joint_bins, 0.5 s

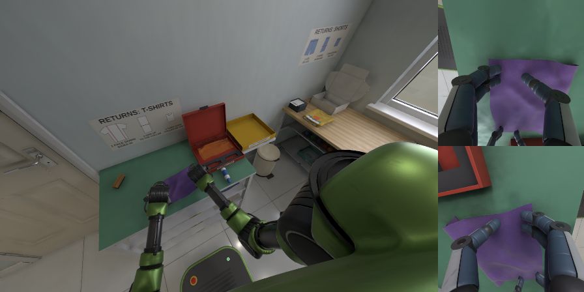R joints -18 4 99 -16 -61 -157, 552 -103 799, 7 0 -100, -100 5 -7, 33, tips 0 -26 145, 12 24 146, -12 24 146. L joints -21 0 102 -20 -63 -151, 526 91 799, 8 0 -100, 99 9 8, 33, tips 0 26 145, 12 -24 146, -12 -24 146. Torso joints 612. Base. Camera 103 -34 1616, 60 -29 -75, -43 -90 0

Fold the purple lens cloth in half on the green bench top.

128 130 127 129 124 126 73 128 129 128 128 125 128 128 127 129 129 130 127 132 125 126 68 128 126 127 128 133 127 128 131 127 128 128 128 128
